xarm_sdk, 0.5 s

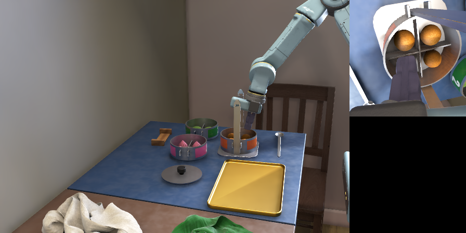R 501 -70 97, 21 19 -96, 95 17 24, 0. Camera 290 1202 566, 34 -89 -32, -94 -34 -4
arm.set_servo_cartesian([500.7, -70.3, 97.1, 165.7, -8.1, 102.2])
arm.set_gripper_position(0)

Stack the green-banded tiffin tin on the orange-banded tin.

arm.set_servo_cartesian([547.9, -72.7, 181.1, 170.8, -5.4, 99.6])
arm.set_gripper_position(198)
